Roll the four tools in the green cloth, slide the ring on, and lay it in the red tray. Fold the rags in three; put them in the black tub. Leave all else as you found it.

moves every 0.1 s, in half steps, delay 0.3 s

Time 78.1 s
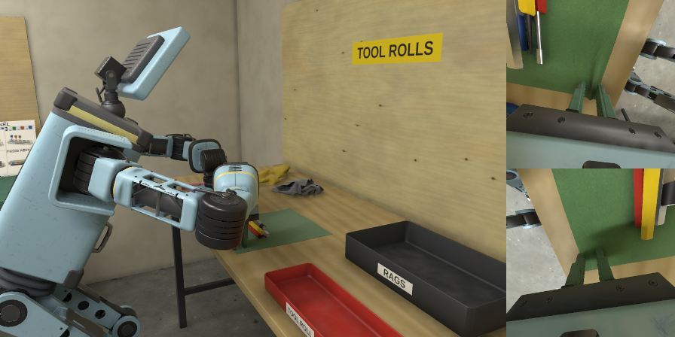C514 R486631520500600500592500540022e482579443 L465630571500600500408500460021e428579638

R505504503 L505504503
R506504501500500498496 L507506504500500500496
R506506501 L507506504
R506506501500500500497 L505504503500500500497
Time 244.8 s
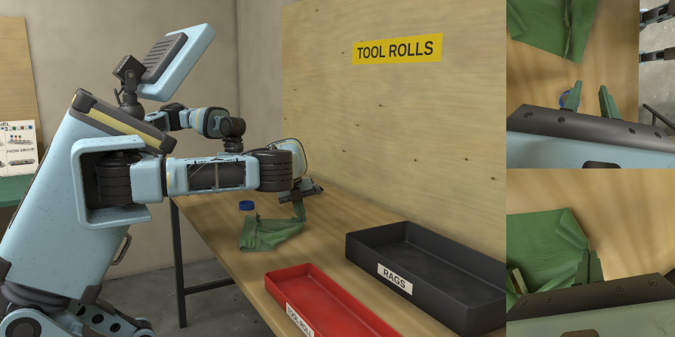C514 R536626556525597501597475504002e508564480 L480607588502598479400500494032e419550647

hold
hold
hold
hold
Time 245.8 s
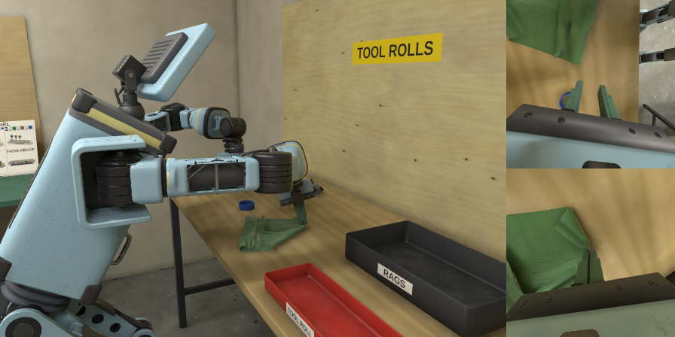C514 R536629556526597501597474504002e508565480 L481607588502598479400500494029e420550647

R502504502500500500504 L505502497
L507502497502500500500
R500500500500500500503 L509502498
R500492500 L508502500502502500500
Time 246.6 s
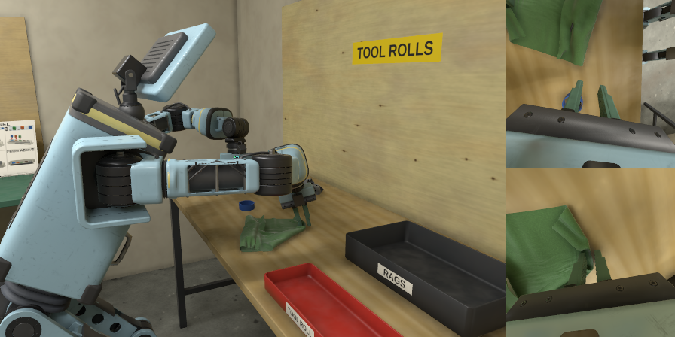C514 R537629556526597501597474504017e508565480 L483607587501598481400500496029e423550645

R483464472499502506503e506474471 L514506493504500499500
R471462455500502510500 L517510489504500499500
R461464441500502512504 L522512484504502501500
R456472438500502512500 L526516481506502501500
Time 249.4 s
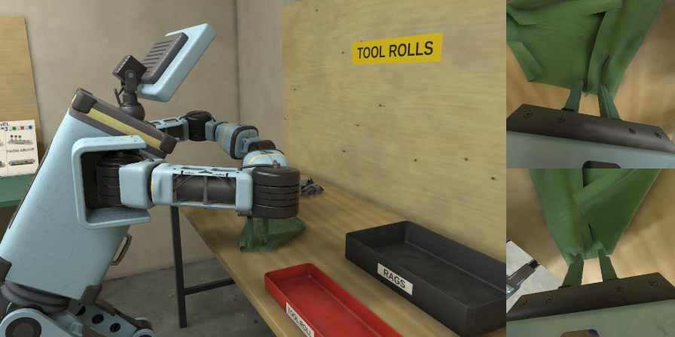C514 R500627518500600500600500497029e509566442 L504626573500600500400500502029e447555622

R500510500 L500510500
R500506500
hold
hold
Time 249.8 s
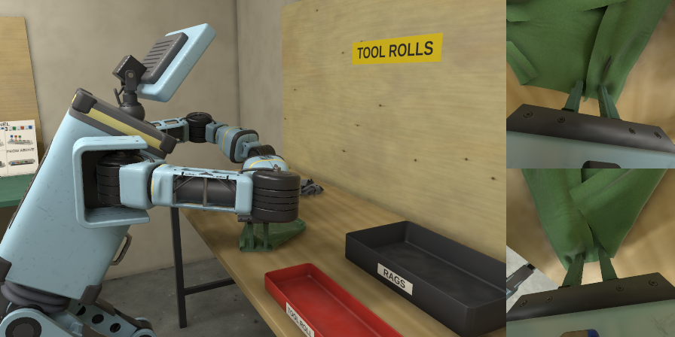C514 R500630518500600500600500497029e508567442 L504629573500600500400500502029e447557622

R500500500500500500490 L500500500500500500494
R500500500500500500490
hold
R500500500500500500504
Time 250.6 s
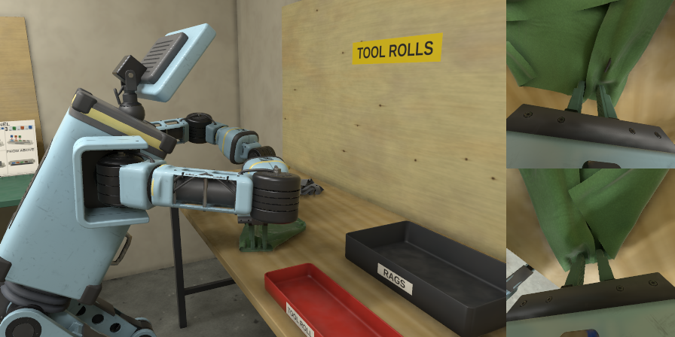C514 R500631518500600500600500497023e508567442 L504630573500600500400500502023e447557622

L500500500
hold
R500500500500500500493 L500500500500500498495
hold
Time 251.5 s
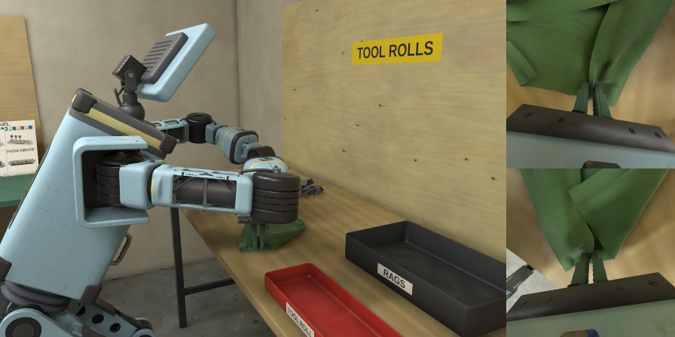C514 R500631518500600500600500497009e508567442 L504630573500600500400500502010e447557622

hold
R500500500500500500494 L500500500500500500495
hold
hold
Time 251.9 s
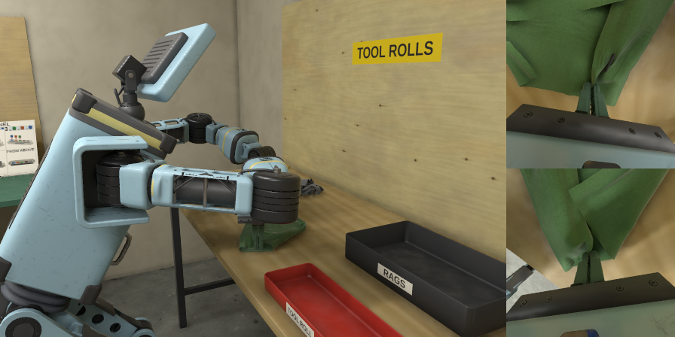C514 R500631518500600500600500497006e508567442 L504630573500600500400500502006e447557622

hold
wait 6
R500496500 L500498502
R500494502 L500494502
R499488504 L499488504
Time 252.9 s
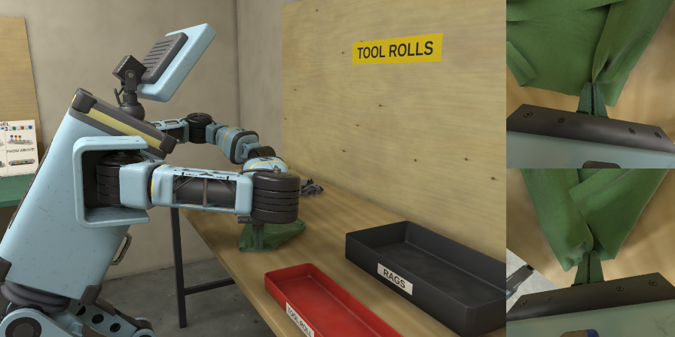C514 R500631518500600500600500497002e508567442 L504630573500600500400500502002e447557622

R499486504 L499486504
R497484504e502486502 L497484504
R497484504e502486502 L497484504
R497484505e502490502 L497484505
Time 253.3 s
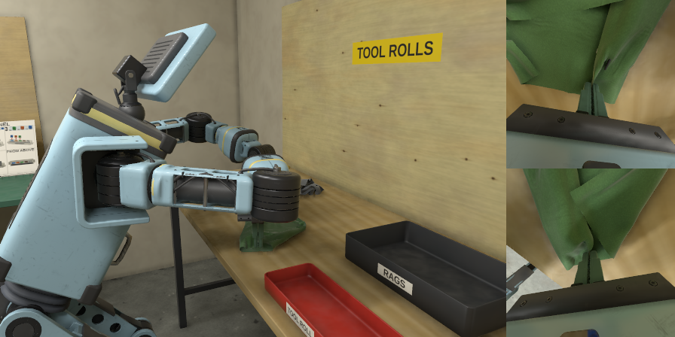C514 R500628519500600500600500497002e509566442 L504628574500600500400500502002e446556623

R497484505e501494504 L497484505
R495484505e501492504 L495484505
R493484505e501490504 L493484505
R492486507 L493484505
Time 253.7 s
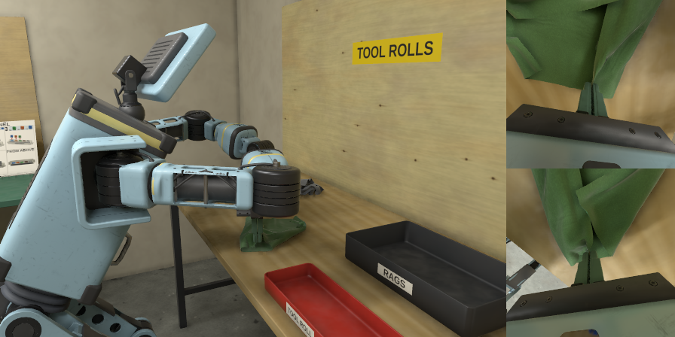C514 R499625520500600500600500497002e509564443 L503624575500600500400500502002e445554624

R492488507 L493486505
R493490505 L495492505
R495492503 L497494504
hold
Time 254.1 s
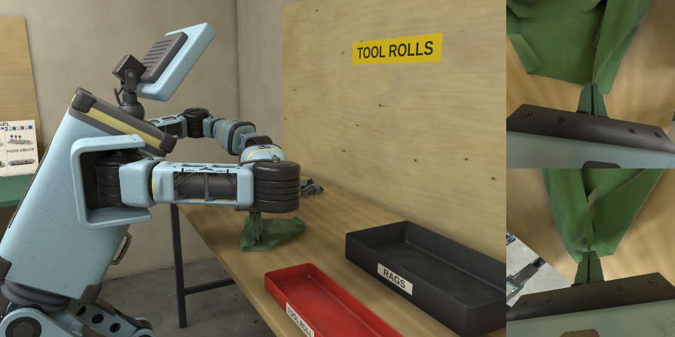C514 R497622521500600500600500497002e509562445 L501621576500600500400500502002e444553625

L500498500
hold
hold
hold
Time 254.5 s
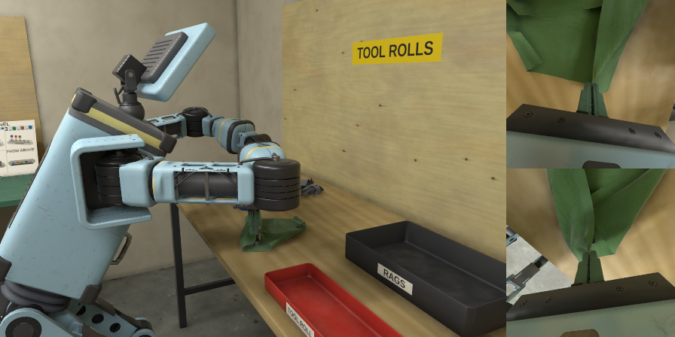C514 R497621521500600500600500497002e509562445 L501620576500600500400500502002e444552626

R496496499 L494496499
R488492500 L488490500
R480486500 L482484500
R475484501 L475482501
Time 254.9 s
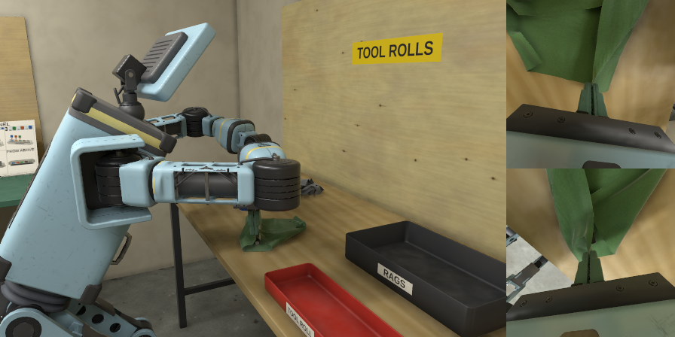C514 R497621521500600500600500497002e509562445 L500620576500600500400500502002e443552626

R474486499 L471484500
R472490498 L471488500
R470494498 L471494500
R472500498e501498504 L472498498e488490510
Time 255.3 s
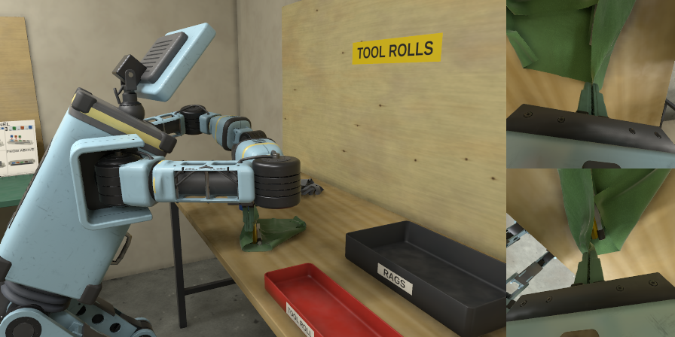C514 R492617521500600500600499497002e509560446 L496616576500600500400500502002e441550629

R474502497e501496504 L472502498
R474502497 L472502496
R474504497500500502500 L472504496
R476502497 L476502499
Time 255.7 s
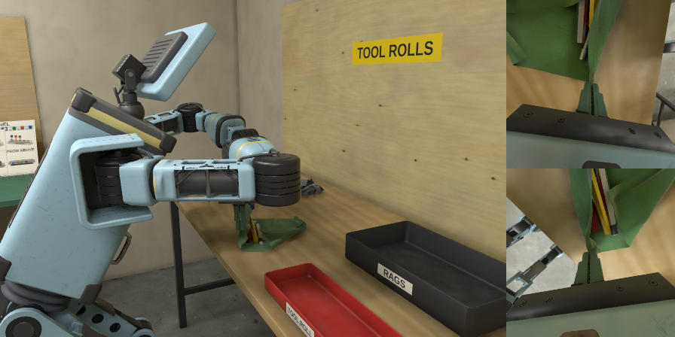C514 R486617521501600500600499497002e510560447 L489615576500600500400500502002e438548632

R476506497 L476506499
R478510499 L476510497
R478514499 L478514499e492498507
R478516497 L478516499
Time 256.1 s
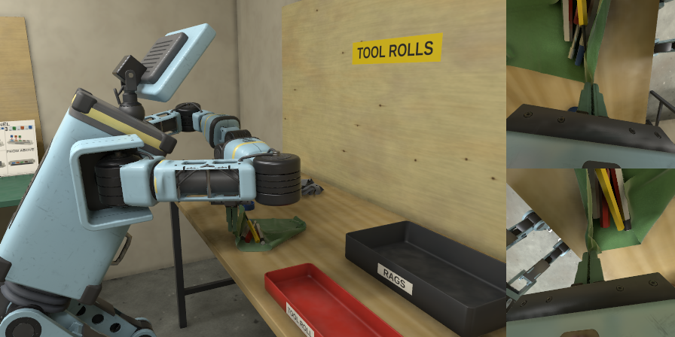C514 R480618520500600500600500497002e510560449 L483617576500600500400500502002e436548634

R480518498 L480516498
R482518498 L482516498
R488514500 L486512499
R492508500 L492510500
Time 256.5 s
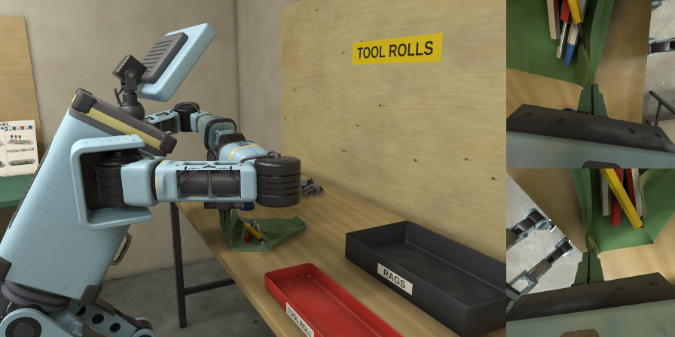C514 R476621520500600500600500497002e510562451 L479620575500600500400500502002e434549636

R496504501
hold
L500500500
hold
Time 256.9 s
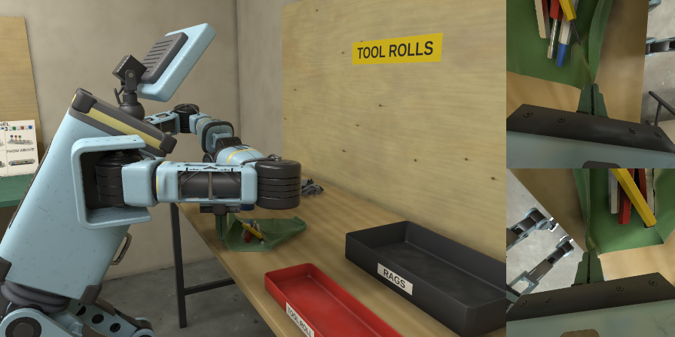C514 R474623520500600500600500497002e510564452 L477622575500600500400500502002e434550636

hold
hold
hold
R498506500
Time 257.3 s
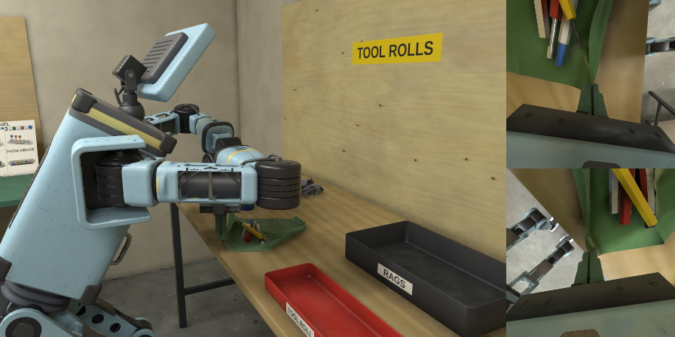C514 R474623520500600500600500497002e510564452 L477622575500600500400500502002e434550636

R496512499
R494520501
R494524501
R492524500
R494520499
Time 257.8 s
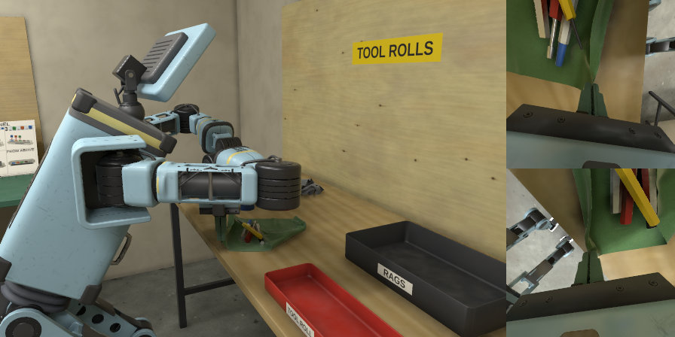C514 R473626520500600500600500497002e510565453 L477622575500600500400500502002e434550636

R496512499
R498506502500500500510
R498504502500500500507
hold
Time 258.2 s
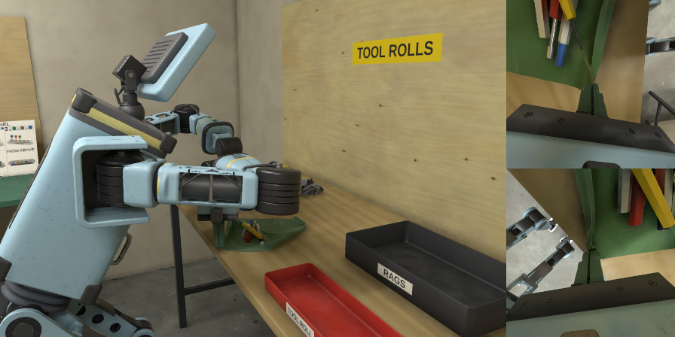C514 R472630520500600500600500497002e510568453 L477622575500600500400500502002e434550636

R500500500500500500497
hold
R500500500500500500507
hold
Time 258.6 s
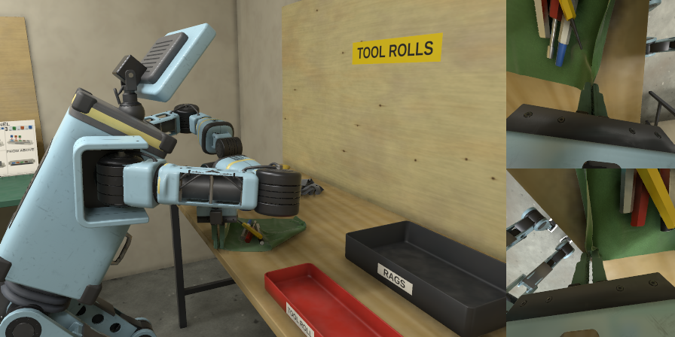C514 R472630520500600500600500497002e510569454 L477622575500600500400500502002e434550636

hold
R500500500500500500497
hold
R500500500500500500507
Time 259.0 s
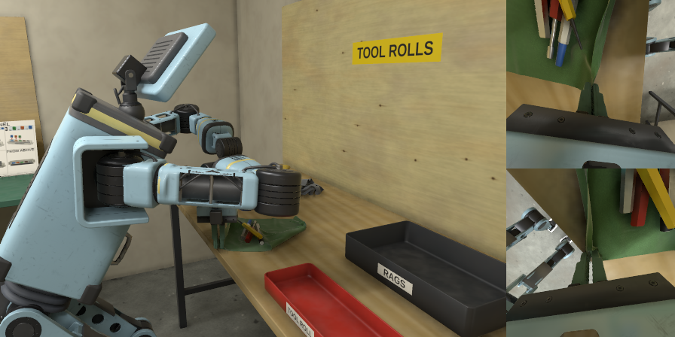C514 R472630520500600500600500497008e510569454 L477622575500600500400500502002e434550636

hold
hold
R500500500500500500497
hold
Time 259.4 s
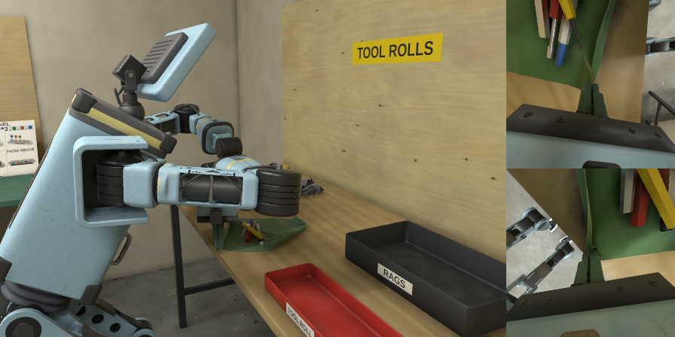C514 R472630520500600500600500497008e510569454 L477622575500600500400500502002e434550636

hold
R500500500500500500507
hold
hold
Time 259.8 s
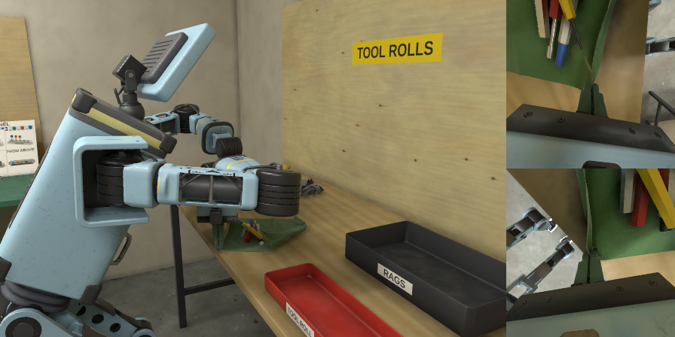C514 R472630520500600500600500497002e510569454 L477622575500600500400500502002e434550636

R500500500500500500497
hold
R500500500500500500507
hold
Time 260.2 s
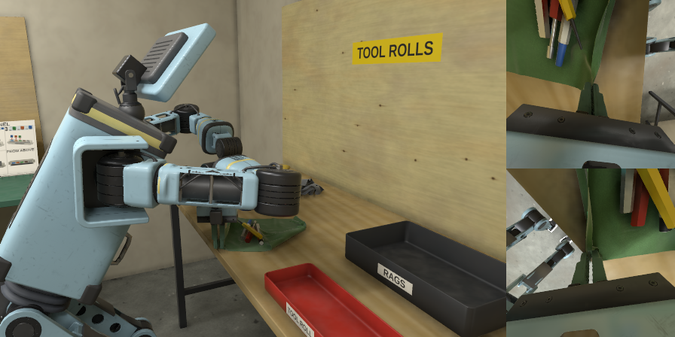C514 R472630520500600500600500497002e510569454 L477622575500600500400500502002e434550636

hold
R500500500500500500497
hold
hold
R500500500500500500507
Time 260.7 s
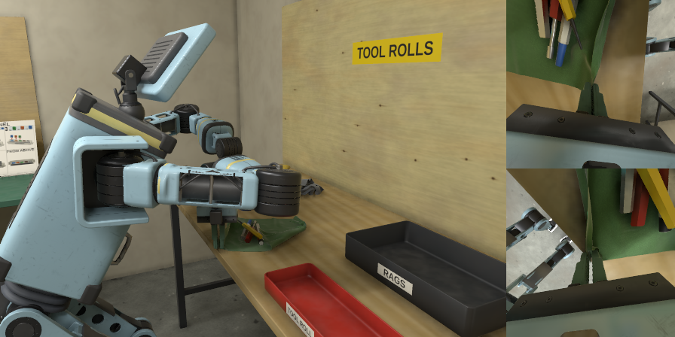C514 R472630520500600500600500497007e510569454 L477622575500600500400500502002e434550636

hold
hold
R500500500500500500506
hold
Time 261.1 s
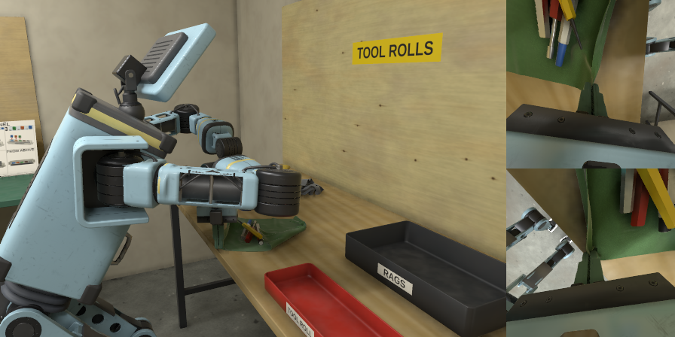C514 R472630520500600500600500497008e510569454 L477622575500600500400500502002e434550636

R500498500500500500503
R500488498
R500478498500500500503e500482500
R500470498e503474496
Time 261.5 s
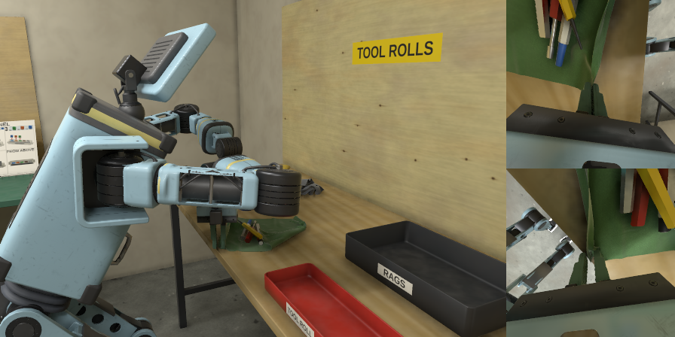C514 R472630520500600500600500497017e510568454 L477622575500600500400500502002e434550636

R504464499500500500503
R514464501500492500500
R527468506500484500503
R544472515500474500500
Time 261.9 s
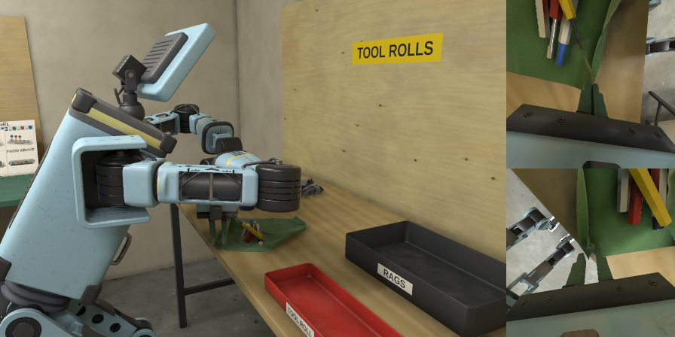C514 R472624520500600500600500497023e510564453 L477622575499600500400499502002e434550636

R555474522500466500500
R558480524500466498500
R552488523500468498500
R542496523500472498500
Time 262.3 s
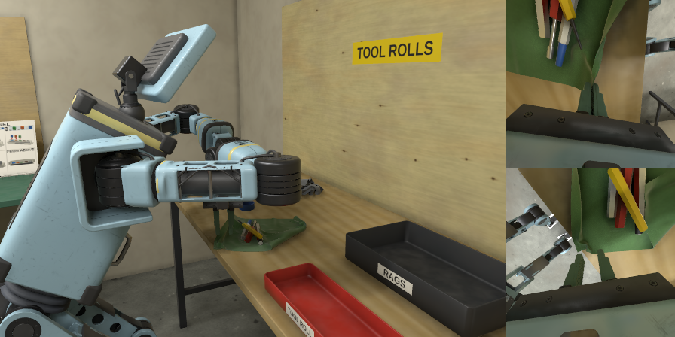C514 R480618522500600500599500515026e510560451 L477622575500600500400500502002e434550636

R536502524500478498503
R532508525500482500500e501498516
R530512525500482500500
R526514522500484498500
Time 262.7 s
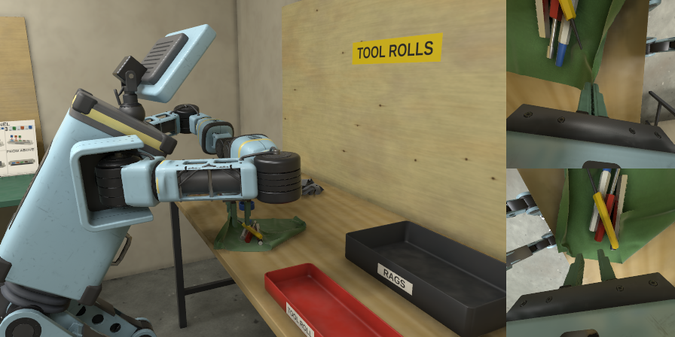C514 R489616527500600500594500533027e510560453 L477622575500600500400500502002e434550636

R523514517500486498500
R516510511500488500500
R511506508500490500500
hold
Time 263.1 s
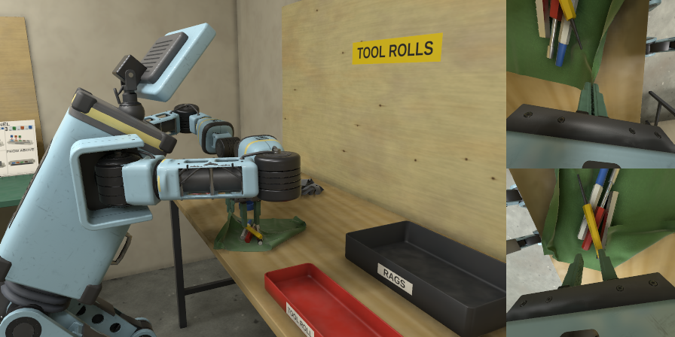C514 R495619532500600500589500545029e511561456 L477622575499600500400499502002e434550636

R502500502
hold
hold
R500504500
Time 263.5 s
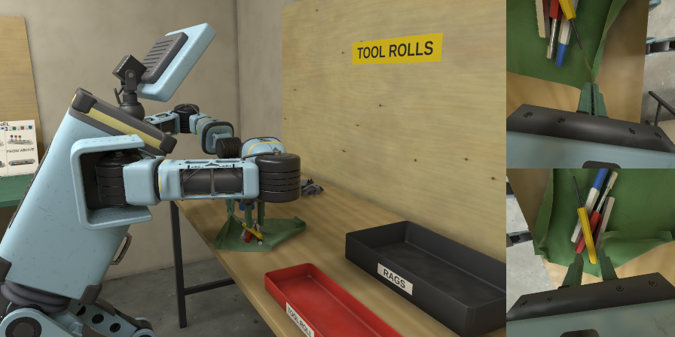C514 R497620533500600500587500550029e511561457 L477622575500600500400500502002e434550636

R500508502500502500500
R497514504
R497518504500502500500
R499520504500502500500
R499520504500502500497
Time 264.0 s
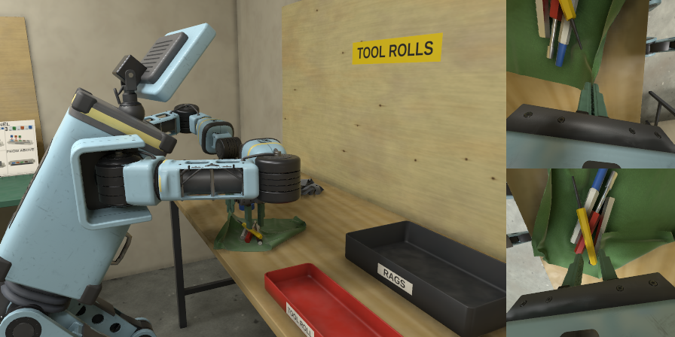C514 R497621534500600500587500549029e511562458 L477622575500600500400500502002e434550636

R500516502500502500500
R500510502
R500506500
hold
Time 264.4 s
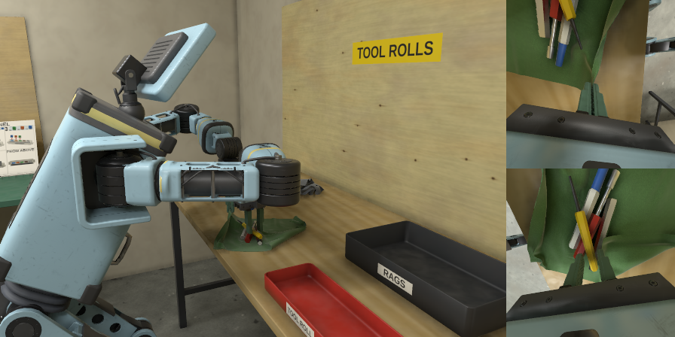C514 R497625534500600500588500548026e511565459 L477622575500600500400500502002e434550636

hold
R500500500500500500496
hold
R500500500500500500496
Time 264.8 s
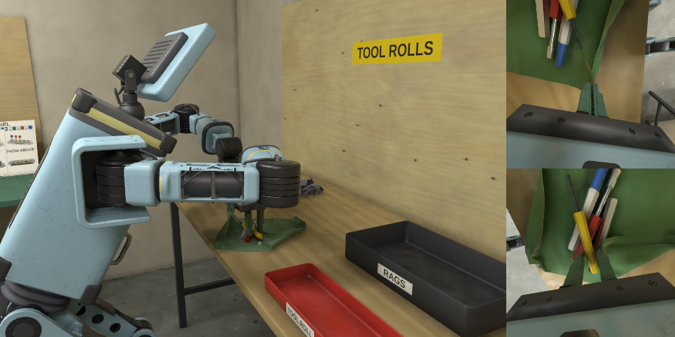C514 R497626534500600500588500548026e511565459 L477622575500600500400500502002e434550636

hold
R500500500500500500496
hold
R500500500500500500496
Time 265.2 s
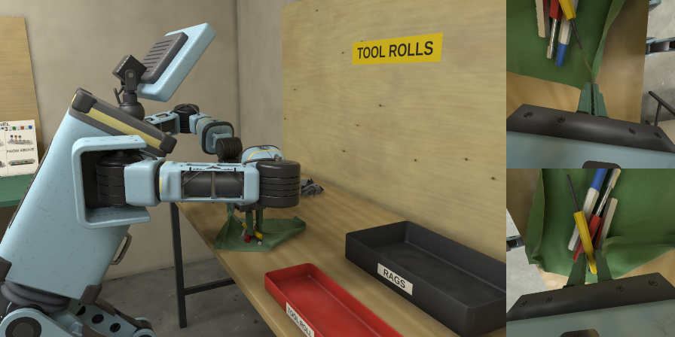C514 R497626534500600500588500548018e511565459 L477622575500600500400500502002e434550636

hold
R500500500500500500496
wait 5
R502500498
R503498495
R504498489
R507498487
R509496486
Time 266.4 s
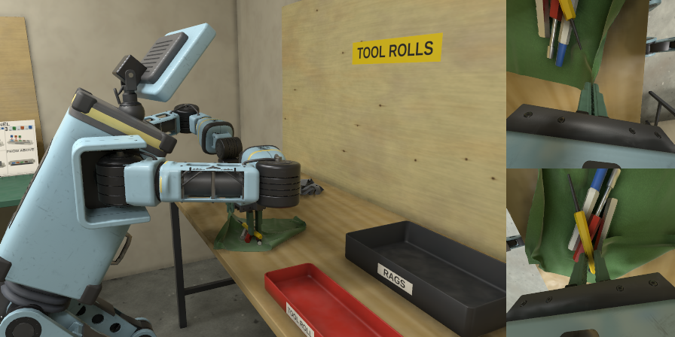C514 R497626534500600500588500548014e511565458 L477622575500600500400500502002e434550636

R509496486
R510496484
R510496482
R510494482
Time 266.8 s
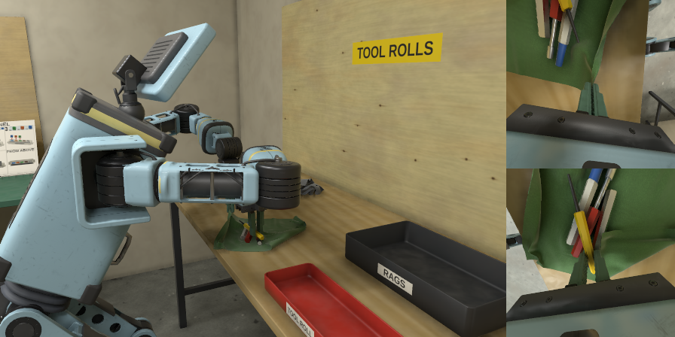C514 R499626531500600500588500548014e510565455 L477622575500600500400500502002e434550636

R508496483
R507498487
R506498491
hold
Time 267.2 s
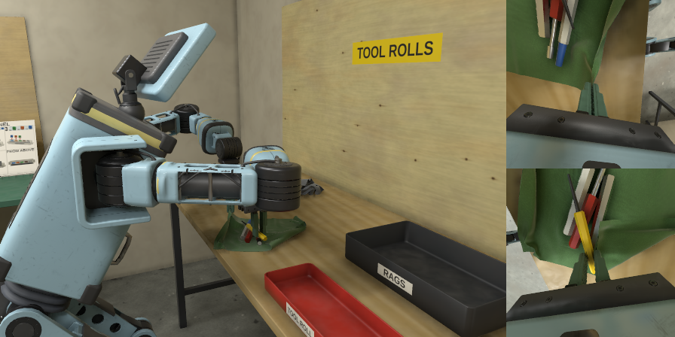C514 R501625527500600500588500548014e510565450 L477622575500600500400500502002e434550636

hold
hold
R500494498500502500500 L496504499
R501488496e500486498 L492510498
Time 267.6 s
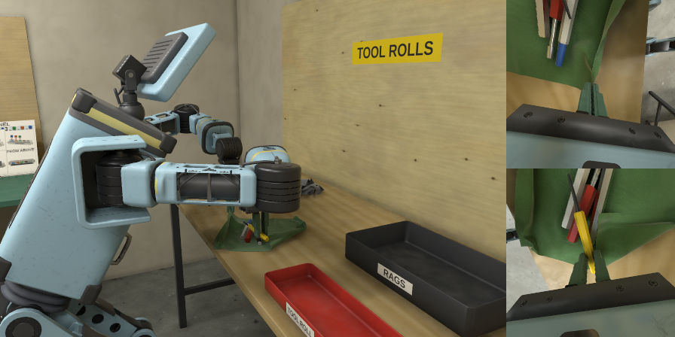C514 R502624526500600500588500548014e510564449 L477622575500600500400500502002e434550636

R501482496500502500500 L490516500
R499478494500504500500 L488518500
R500478492500506500500 L486518497
R500482490500506500500 L488520498
R499488487500508500500 L492516500
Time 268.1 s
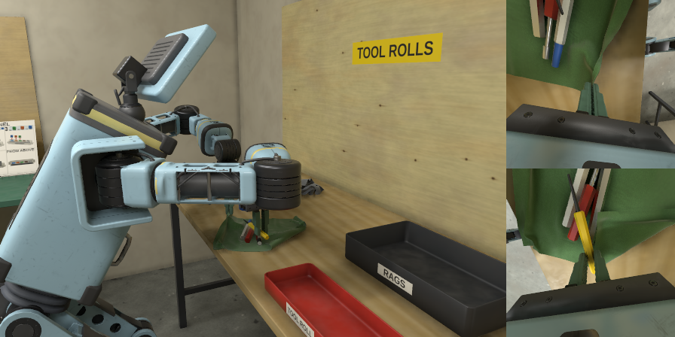C514 R502621525500600500589500546014e510562448 L475624575500600500400500502002e433552637

R497492485500510500500 L494512501e500502500
R493496482500516500500 L494510501e500496498
R490496478500520500500 L496506499500500500510e500500500
R489498473500524502500 L498504500500500500507e500500500
